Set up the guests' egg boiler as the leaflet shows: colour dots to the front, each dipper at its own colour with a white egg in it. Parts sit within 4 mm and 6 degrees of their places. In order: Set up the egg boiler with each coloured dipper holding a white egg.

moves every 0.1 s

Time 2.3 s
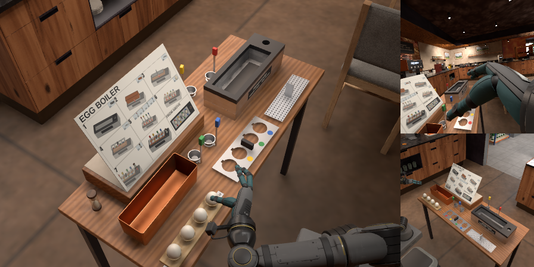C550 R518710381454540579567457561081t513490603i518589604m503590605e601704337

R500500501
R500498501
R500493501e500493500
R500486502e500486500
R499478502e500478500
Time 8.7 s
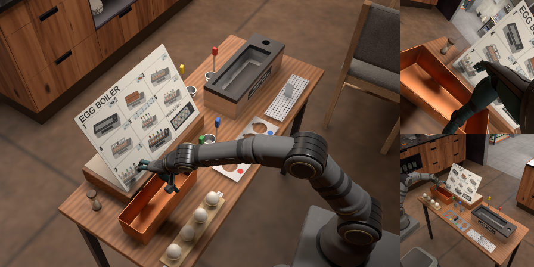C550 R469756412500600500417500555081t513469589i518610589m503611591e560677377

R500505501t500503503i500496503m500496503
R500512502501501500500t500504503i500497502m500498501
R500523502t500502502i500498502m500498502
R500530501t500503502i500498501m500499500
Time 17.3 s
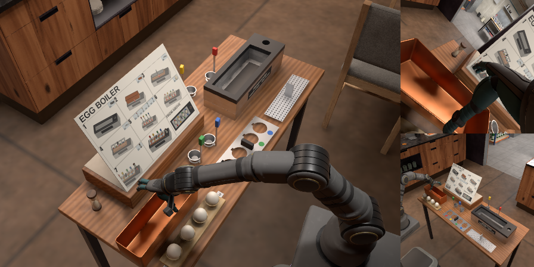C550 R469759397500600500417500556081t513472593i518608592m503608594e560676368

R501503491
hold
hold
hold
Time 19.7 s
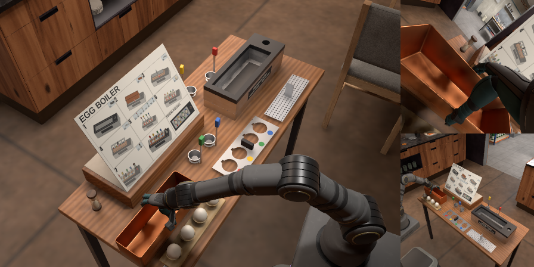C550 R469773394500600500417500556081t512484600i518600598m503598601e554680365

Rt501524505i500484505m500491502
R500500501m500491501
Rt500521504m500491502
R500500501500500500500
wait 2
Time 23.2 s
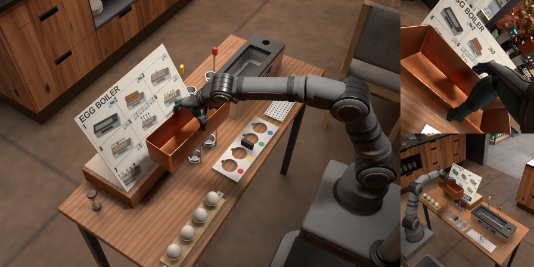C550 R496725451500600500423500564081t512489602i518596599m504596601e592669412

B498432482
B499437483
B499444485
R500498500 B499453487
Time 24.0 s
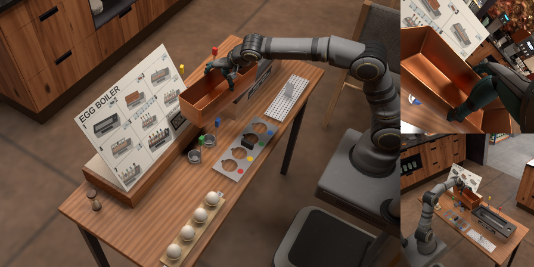C550 R518725490500600500427500568081t512489602i518596599m503596601e613669447

Rt501519503i499487504m501489502
hold
hold
hold
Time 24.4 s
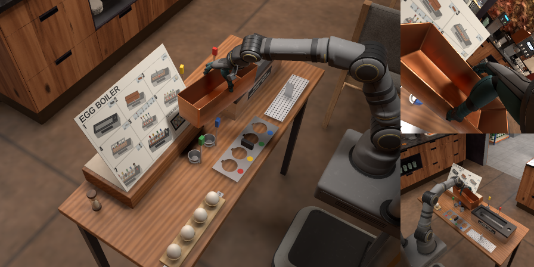C550 R518725490500600500427500568081t513489602i518596599m504596601e613669447

R504499508
R508500517500499500500
R515502533500498500500
R520504545500497500500t498518503m500489502
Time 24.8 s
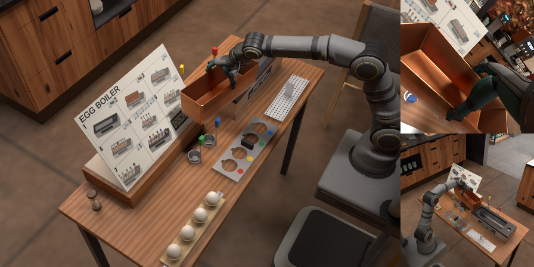C550 R521726496500600500426500567081t514489602i518597599m504596601e613669449

R525506556500496500500
R527507562500496500500
R529508566500496500500
R529508566500496501500
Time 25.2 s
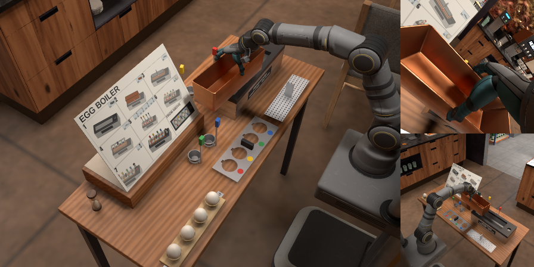C550 R530729516500600500423501564081t513489602i518596599m504596601e615669456

R529508567500496501500
R529509566501496501500
R529510566501496500500
R528512563501496500500
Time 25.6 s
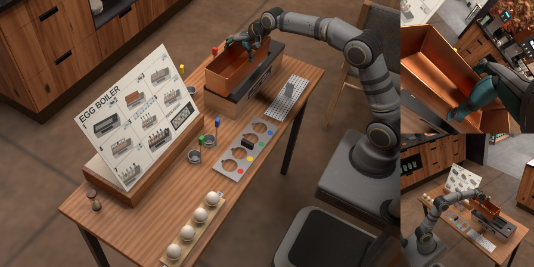C550 R540733537500600500420500560081t513488602i518596599m504596601e617674467

R525514556500496500500
R521516547
R515515532
R509514518
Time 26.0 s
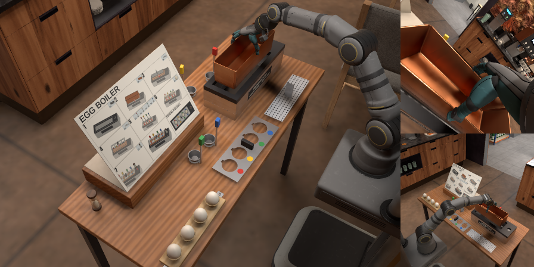C550 R546739552500600499418500558081t512488602i518596599m504596601e617681478

R504509507
hold
hold
hold
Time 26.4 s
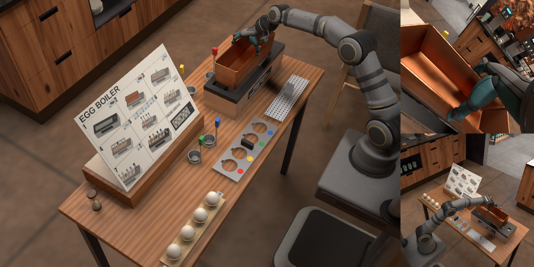C550 R547741553500600500418500558081t512488602i518596599m504596601e618682479

hold
hold
hold
hold
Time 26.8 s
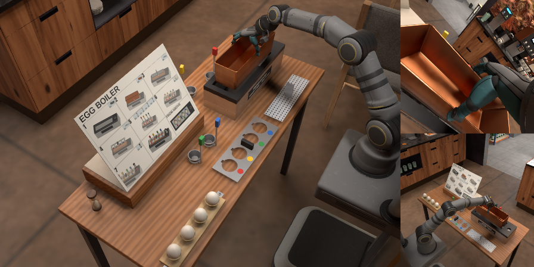C550 R547741553500600500418500558081t512488602i518596599m504596601e618682479

R501497499
hold
hold
hold
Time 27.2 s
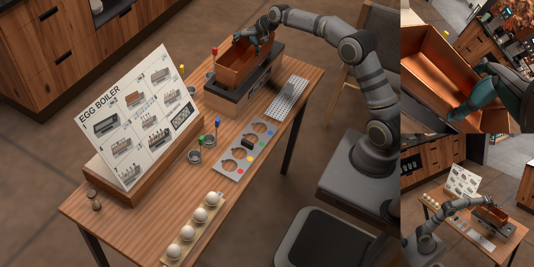C550 R547741553500600500418500558081t512488602i518596599m504596601e618682479

R498500500501499500500
R495503500501498501500
R495507500
R497511500
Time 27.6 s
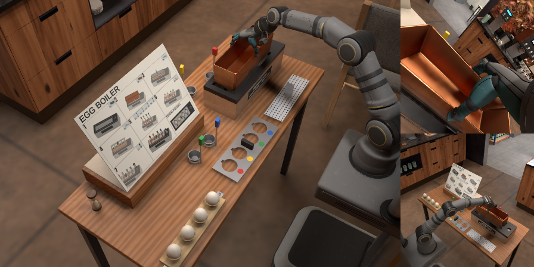C550 R546743553499600501417499556081t512488602i518596599m504596601e617683480

R500514500501499500500i500488504m500488502
R501519499
R501526499
R500532500
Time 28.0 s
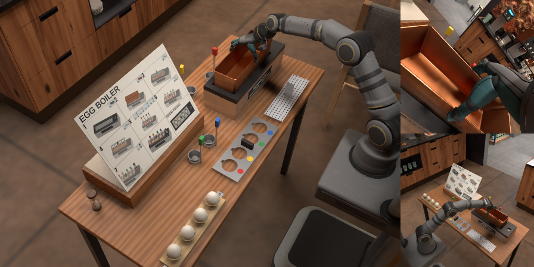C550 R546750553500600501417499556081t512488602i518596599m504596601e617684481

R500534500
R501532500
R501525499
R501517500
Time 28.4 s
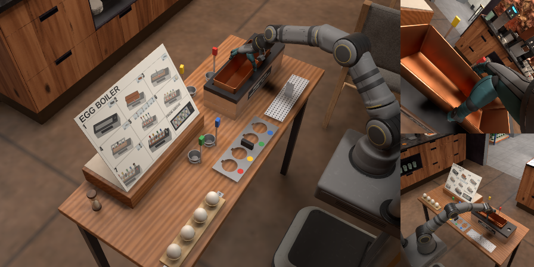C550 R546761553500600501417499556081t512488602i518596599m504596601e616687483

R500508500
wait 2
R500501499t499513502i499491503m499491502
Rt500504501i500497501m500497501
Rt500499500i500501500m500501500
Rt500498499i500501499m500501499
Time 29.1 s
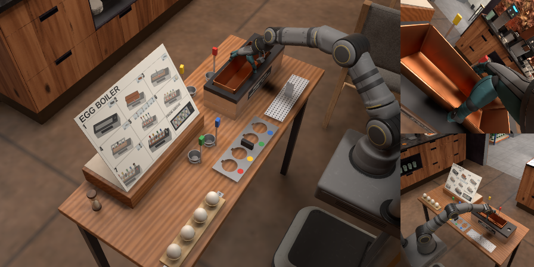C550 R546763553500600501417499556081t512487601i518599598m504597601e616688484

Rt500498499i500501499m500501498
R501500500t498498499i500501499m500502498
Rt500495497i500505496m500505496
Rt502491495i500508495m500506497
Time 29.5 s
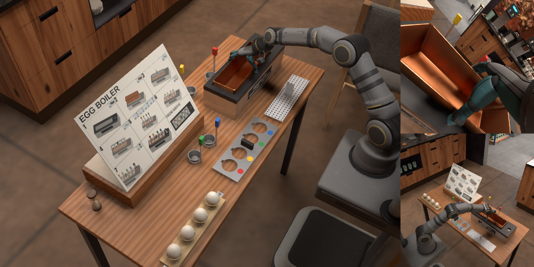C550 R546763553500600501417499556081t511483599i518602595m504601598e616688484

Rt501492496i500508495m500504498
R500498500t501494497i500503499
R500491500i500499501
R501483500500501500500i500496503
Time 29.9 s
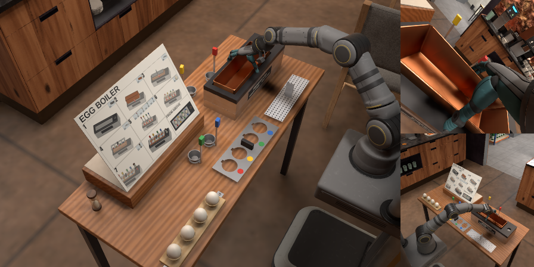C550 R546762553499600501417499556081t513476596i518606593m504604597e616688484

R504472499499505501500i500496503
R509466498498510501500t500503501i500498502m500497502
R518469496497517502500t500508505i500494505m500491506
R525477494496523503500t500511506i500489507m500488507
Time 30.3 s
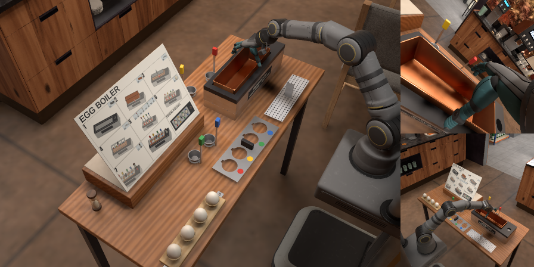C550 R549752552498600499425499566081t513480598i518601597m504598600e617682479

R531487492496527503500t500509505i500486508m500488506
R533493491496529504500i500486507m500488504
R534498491496530504500t500503502i500488504m500489502
R534501491497530505500t500504502i500489502m500489501
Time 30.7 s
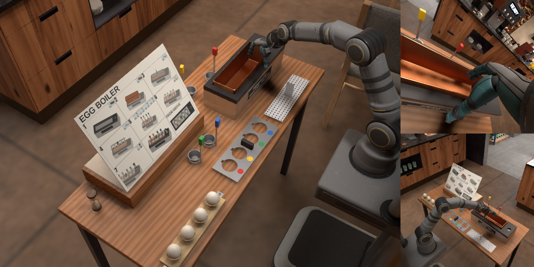C550 R560749549492600497451499587081t513487602i518584605m504584605e619674470

R534503491497530505500t500507502i500490500m500488500
R535505491498530505500t500512502i500489500m500488500
R535506491498530505500t500510501i500488500m500488500
R534507491498530505500t500511500i500488500m500488500
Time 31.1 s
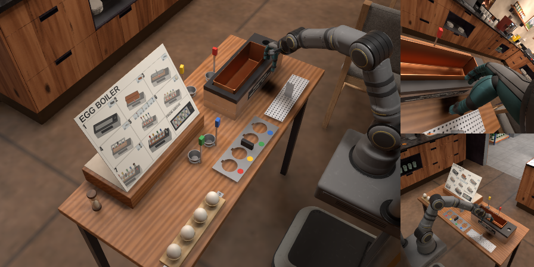C550 R571751546484599498483499599058t513499605i518570605m504569606e618670461

R533508491499530505500t500511500i500488500m500488500
R533510491499530505500t500512500i500488500m500487500
R532511491500530505500t500512500i500490500m500494500
R532512491501529505500t500511500i500494500m500495500
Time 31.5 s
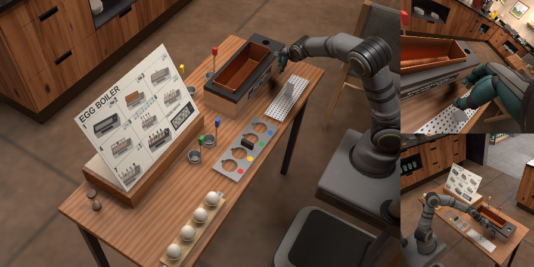C550 R582754543478597504518500598032t513513605i518557605m504557606e614669452

R530514491501529505500t500511500i500497500
R528516492502528505500t500502500i500498500
R523518493502524504500t501506499i500494499m500497499
R519520495502520503500t500502500i500499500m500500499
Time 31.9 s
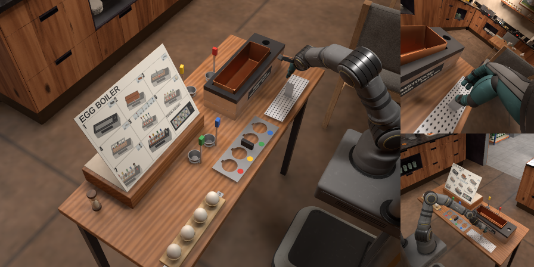C550 R591760540475596513546500589020t513520604i518552605m504554605e607672446

R513520497t500504499i500499499m500499499
R508519498500507501500t501511498i500495498m500497499
R503513499t500501500i500501500m500501500
Rt500505499i500498500m500499500
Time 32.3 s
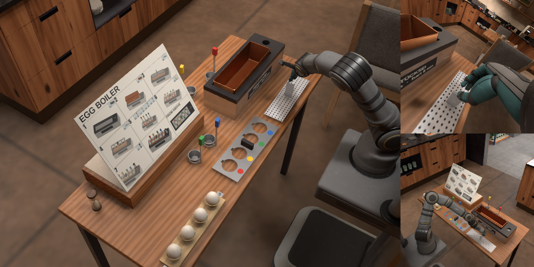C550 R593765539475595516554500584014t513526604i518551604m504553604e602676445

Rt499497501i500505501m500502501
hold
hold
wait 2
R499500501
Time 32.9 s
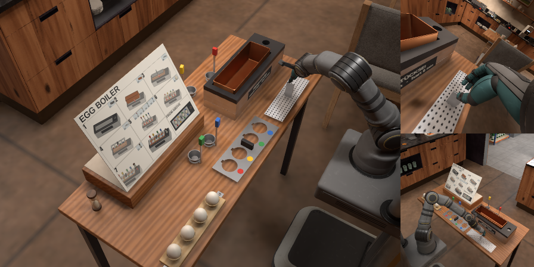C550 R593766539475596516554500584018t513524604i518555605m504554605e602676445

hold
hold
R500500501
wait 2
R500505500500500499500
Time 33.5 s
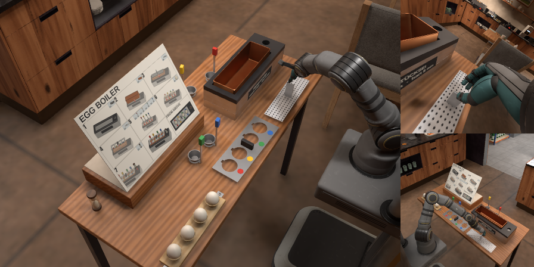C550 R593766539475596516554500584018t513524604i518555605m504554605e602676445

R501511500
R501517500
R501521500t500502500i500498500m500497500
R500519500t500505500i500496500m500495500
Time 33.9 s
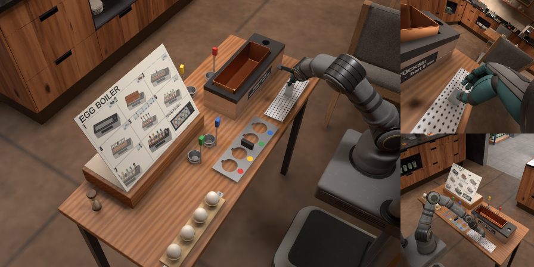C550 R593771539476596516554500584016t513525604i518554605m504553605e599678447

R500515500m500495500
R500509500t500504500i500496500m500495500
Rt500504500i500496500m500495500
Rt500504500i500496500m500495500
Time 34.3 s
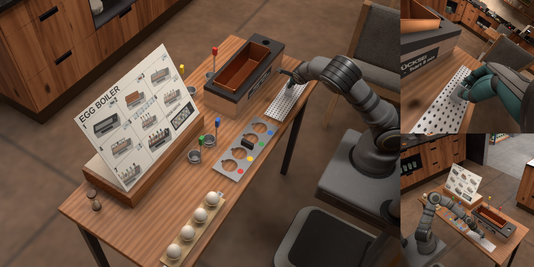C550 R593774539476596516554500584005t513530604i518549605m504547605e597680448

Rt500504500i500496500m500495500
Rt500499500i500496500m500496500
Ri500495500m500499499
Rt500501500m500498499
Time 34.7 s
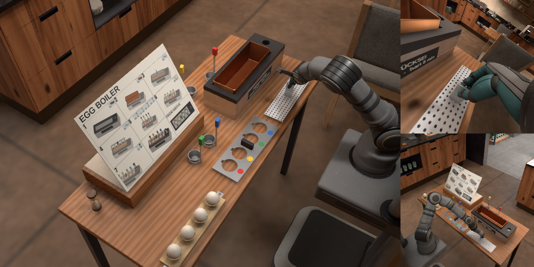C550 R593774539476596516554500584003t513529605i518545606m504544606e597680448

Rt500507499i500498499m500497499
Rt501511497i499497498m500496499
Rt501513495i499495497m500495498
hold
Rt501512496i500494498m500494497
R500495501
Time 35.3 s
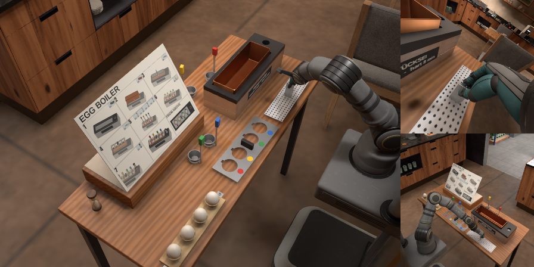C550 R593774539476596516554500584000t513532604i518544605m503544606e597680448

R500488501
R499475501
R498461501
R496448502
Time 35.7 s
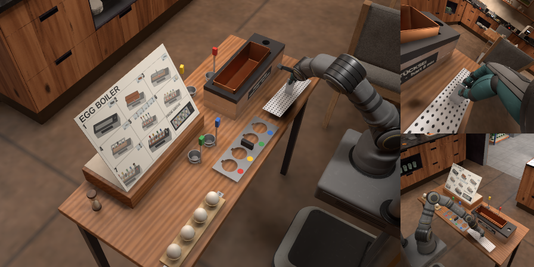C550 R593768539476596516554500584000t513532605i518544605m503543606e600677446

R491439503
R484436505500501500500
R476437507
R466444511
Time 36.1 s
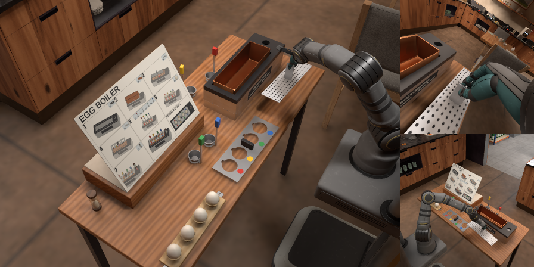C550 R589748540476596516554500584000t513532605i518544605m503543606e607672440

R455453514500501500500
R446466517
R439478519500501500500
R437489520500501500500
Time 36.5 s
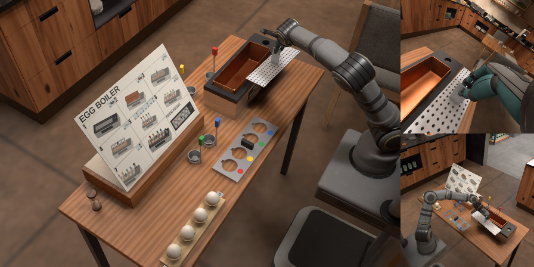C550 R572734546476596516555500583000t513532605i518545605m503543606e602676444

R436496521
R440501519
R447505517501501501500
R460508512
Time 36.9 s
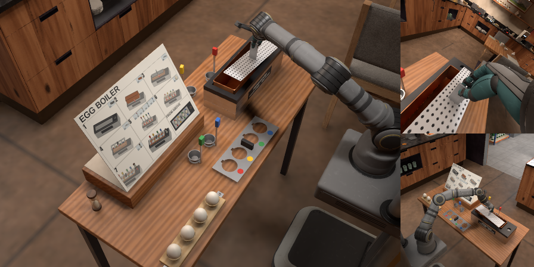C550 R552734553477596516556499583000t513532605i518544605m503543606e593688456

R475511508
R488510504
R496506502500499501500
R499502501
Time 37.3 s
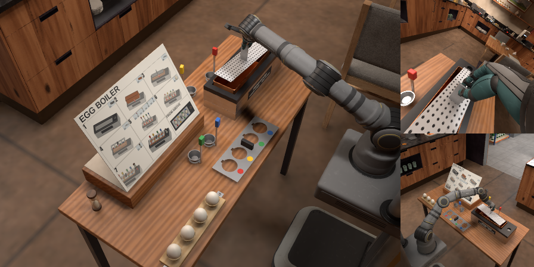C550 R546738555477596517557499582000t513532605i518545605m503543606e591694460

hold
hold
Rt500512496i499493497
hold
